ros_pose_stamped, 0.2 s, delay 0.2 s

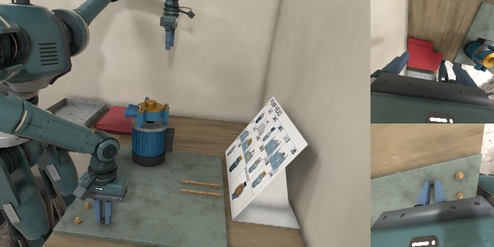R 384 -324 31, -1 -1 -100, -100 0 1, 13. L 440 373 396, 0 0 -100, 0 -100 0, 110. Base. Camera 602 -899 553, -5 93 -38, 99 8 8
right_pose: {position: {x: 0.3838, y: -0.3244, z: 0.0314}, orientation: {x: 0.707, y: -0.707, z: -0.001, w: 0.005}}
right_gripper: {position: 0.0131}
left_pose: {position: {x: 0.4403, y: 0.3728, z: 0.3961}, orientation: {x: -1.000, y: 0.000, z: 0.000, w: 0.000}}
left_gripper: {position: 0.1100}
base: {forward: 0.0000, left: 0.0000, turn_left: 0.000}

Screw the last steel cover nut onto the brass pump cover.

right_pose: {position: {x: 0.3871, y: -0.2821, z: 0.0978}, orientation: {x: 0.827, y: -0.563, z: -0.004, w: 0.004}}
right_gripper: {position: 0.0074}
left_pose: {position: {x: 0.4401, y: 0.3729, z: 0.3962}, orientation: {x: -1.000, y: 0.000, z: 0.000, w: 0.000}}
base: {forward: 0.0002, left: 0.0000, turn_left: 0.000}
